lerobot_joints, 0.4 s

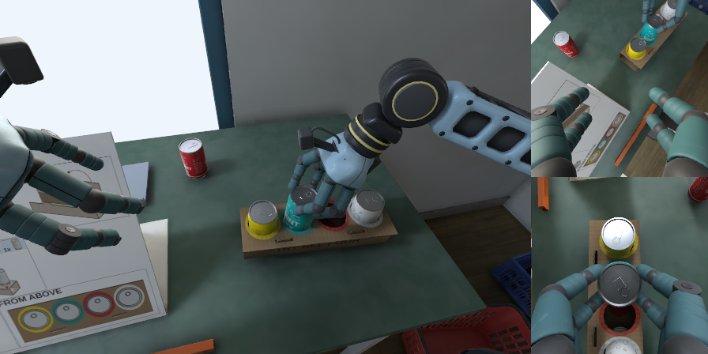R joints 69 67 -57 128 103 -80 64, 384 -142 114, 5 46 -89, 100 -8 1, 36, tips 19 -25 130, 19 27 131, -19 25 131, -19 -25 131. L joints 109 66 -63 136 -63 85 -67, 328 119 259, 29 -41 -87, -82 -58 0, 70, tips 19 42 131, 19 -44 131, -19 -44 131, -19 43 131. Torso joints 623. Base. Head -12 48. Camera 130 -16 472, 66 -14 -74, -21 -98 0
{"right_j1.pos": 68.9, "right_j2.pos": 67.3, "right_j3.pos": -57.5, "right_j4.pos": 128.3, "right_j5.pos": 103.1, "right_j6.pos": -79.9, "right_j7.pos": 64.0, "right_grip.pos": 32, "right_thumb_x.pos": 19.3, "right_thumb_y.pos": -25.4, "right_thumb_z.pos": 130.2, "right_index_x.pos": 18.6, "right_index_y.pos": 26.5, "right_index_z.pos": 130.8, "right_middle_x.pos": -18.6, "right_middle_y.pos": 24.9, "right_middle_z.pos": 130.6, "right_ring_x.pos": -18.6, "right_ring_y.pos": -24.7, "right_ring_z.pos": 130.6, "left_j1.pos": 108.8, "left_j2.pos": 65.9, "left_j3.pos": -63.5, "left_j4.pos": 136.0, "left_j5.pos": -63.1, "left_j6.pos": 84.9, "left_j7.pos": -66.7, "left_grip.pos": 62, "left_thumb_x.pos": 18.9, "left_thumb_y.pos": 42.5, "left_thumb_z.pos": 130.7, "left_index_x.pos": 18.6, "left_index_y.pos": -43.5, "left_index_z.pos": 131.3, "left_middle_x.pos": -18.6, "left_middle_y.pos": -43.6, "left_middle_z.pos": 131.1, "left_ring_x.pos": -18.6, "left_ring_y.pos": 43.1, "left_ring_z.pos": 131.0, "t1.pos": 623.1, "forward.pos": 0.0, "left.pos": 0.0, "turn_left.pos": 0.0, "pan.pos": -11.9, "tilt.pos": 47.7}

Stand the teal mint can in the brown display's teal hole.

{"right_j1.pos": 67.9, "right_j2.pos": 64.0, "right_j3.pos": -61.0, "right_j4.pos": 128.6, "right_j5.pos": 96.4, "right_j6.pos": -81.2, "right_j7.pos": 66.8, "right_grip.pos": 19, "right_thumb_x.pos": 18.8, "right_thumb_y.pos": -5.9, "right_thumb_z.pos": 123.4, "right_index_x.pos": 19.6, "right_index_y.pos": -6.4, "right_index_z.pos": 116.8, "right_middle_x.pos": -17.6, "right_middle_y.pos": -6.0, "right_middle_z.pos": 117.6, "right_ring_x.pos": -17.6, "right_ring_y.pos": 5.3, "right_ring_z.pos": 117.6, "left_j1.pos": 108.9, "left_j2.pos": 65.9, "left_j3.pos": -63.4, "left_j4.pos": 136.1, "left_j5.pos": -63.1, "left_j6.pos": 84.9, "left_j7.pos": -66.6, "left_grip.pos": 62, "left_thumb_x.pos": 18.9, "left_thumb_y.pos": 42.0, "left_thumb_z.pos": 130.7, "left_index_x.pos": 18.6, "left_index_y.pos": -43.2, "left_index_z.pos": 131.3, "left_middle_x.pos": -18.6, "left_middle_y.pos": -43.2, "left_middle_z.pos": 131.1, "left_ring_x.pos": -18.6, "left_ring_y.pos": 42.8, "left_ring_z.pos": 131.0, "t1.pos": 623.2, "forward.pos": 0.0, "left.pos": 0.0, "turn_left.pos": 0.0, "pan.pos": -11.8, "tilt.pos": 47.7}
